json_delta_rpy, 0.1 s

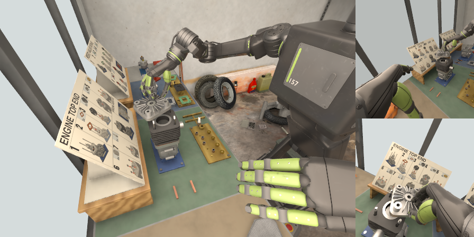R 534 -210 288, 19 26 -95, 98 0 20, 13, tips 16 33 123, 21 65 125, 3 58 125, -12 91 122, -28 106 101. L 411 231 359, 4 -51 -86, -88 38 -27, 96, tips 8 29 114, 22 -117 119, 4 -118 124, -14 -119 117, -38 -123 85. Base. Camera 610 320 623, -20 -73 -65, -95 30 -4

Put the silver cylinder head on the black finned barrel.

{"right": {"position": {"x": -0.3, "y": -0.4, "z": -0.7}, "rotation": {"roll": 0.9, "pitch": -0.8, "yaw": 0.0}, "grip": 0.00}}
